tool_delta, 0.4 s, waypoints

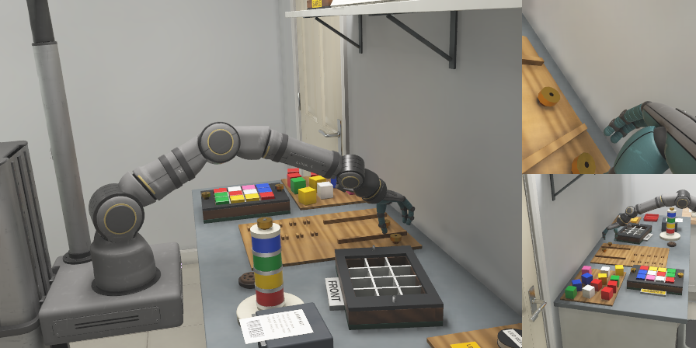R 303 524 1262, 16 98 7, 90 -17 40, 53, tips 13 6 105, 17 72 106, 4 72 106. Base. Camera 1493, -2 28 96, 100 7 0

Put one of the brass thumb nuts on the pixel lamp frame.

R497497524500500500485t500507500i500492500m500490500 B500500500
